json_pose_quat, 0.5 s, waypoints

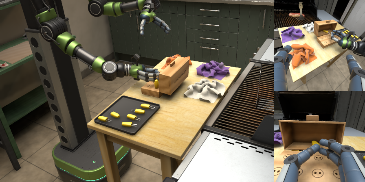R 703 -111 72, 100 2 -5, 3 -99 12, 0, tips 0 -7 143, 12 9 144, -12 5 144. L 546 141 177, 67 -55 -50, -58 -81 12, 126, tips 0 75 145, 12 -74 147, -12 -74 147. Base. Camera 1309 -1099 687, -52 69 -51, 83 54 -11
{"right": {"position": [0.703, -0.111, 0.072], "rotation": [0.033, 0.724, 0.052, 0.687], "gripper": 0.000, "thumb": [0.000, -0.007, 0.143], "index": [0.012, 0.009, 0.144], "middle": [-0.012, 0.005, 0.144]}, "left": {"position": [0.546, 0.141, 0.177], "rotation": [0.201, 0.833, -0.238, 0.457], "gripper": 0.126, "thumb": [0.000, 0.075, 0.145], "index": [0.012, -0.074, 0.147], "middle": [-0.012, -0.074, 0.147]}, "base": [0.000, 0.000, 0.000]}

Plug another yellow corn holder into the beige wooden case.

{"right": {"position": [0.703, -0.111, 0.068], "rotation": [0.033, 0.725, 0.053, 0.686], "thumb": [0.000, -0.009, 0.145], "index": [0.012, 0.008, 0.147], "middle": [-0.012, 0.008, 0.147]}, "left": {"position": [0.547, 0.141, 0.177]}}
